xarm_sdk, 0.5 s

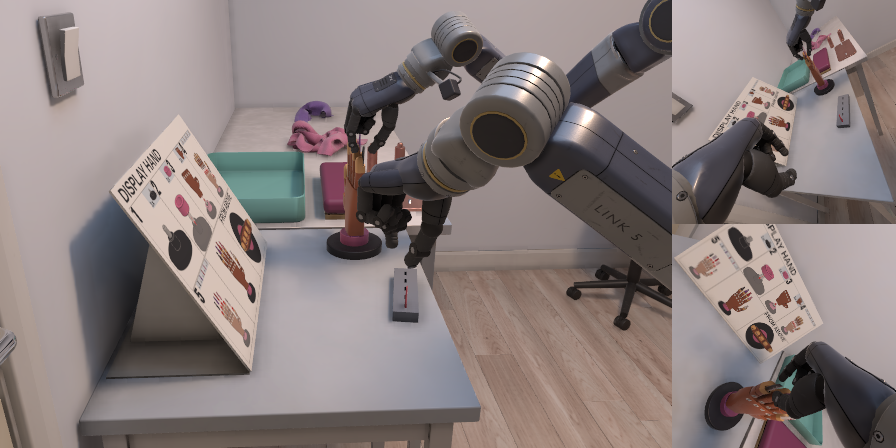R 561 -95 220, 26 -24 -94, 87 48 11, 7, tips 15 31 124, 16 62 126, 6 43 74, -10 40 66, -21 39 59. L 398 302 222, 15 -13 -98, -74 64 -20, 11, tips 15 -28 124, 15 -66 126, 6 -44 74, -10 -40 66, -21 -39 59. Base. Camera 273 883 494, 30 -87 -38, -94 -33 0
right.set_servo_cartesian([560.6, -94.9, 220.2, 173.2, 19.5, 116.8])
right.set_gripper_position(59)
right.move_thumb(14.7, 31.2, 124.3)
right.move_index(15.6, 62.5, 125.7)
right.move_middle(6.3, 43.2, 74.0)
right.move_ring(-9.8, 40.3, 65.7)
right.move_little(-21.4, 38.9, 59.4)
left.set_servo_cartesian([397.7, 301.5, 222.0, -168.4, 0.1, -130.9])
left.set_gripper_position(99)
left.move_thumb(15.1, -28.3, 123.9)
left.move_index(15.3, -65.5, 125.6)
left.move_middle(6.2, -43.5, 74.1)
left.move_ring(-9.8, -40.1, 66.0)
left.move_little(-21.5, -39.0, 59.3)
base.move(0.0, 0.0, 0.0)

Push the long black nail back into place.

right.set_servo_cartesian([560.5, -94.9, 220.4, 173.2, 19.5, 116.8])
right.set_gripper_position(0)
right.move_thumb(14.8, 39.0, 124.3)
right.move_index(16.7, 51.8, 125.9)
right.move_middle(6.2, 43.3, 73.4)
right.move_ring(-9.9, 40.4, 65.6)
right.move_little(-20.8, 38.9, 59.0)
left.set_servo_cartesian([397.7, 301.4, 222.0, -168.3, 0.1, -130.9])
left.set_gripper_position(98)
left.move_thumb(15.2, -28.2, 124.0)
left.move_index(15.7, -65.4, 125.5)
left.move_middle(5.7, -43.5, 73.4)
left.move_little(-21.3, -38.9, 59.4)
base.move(0.0, 0.1, 0.0)
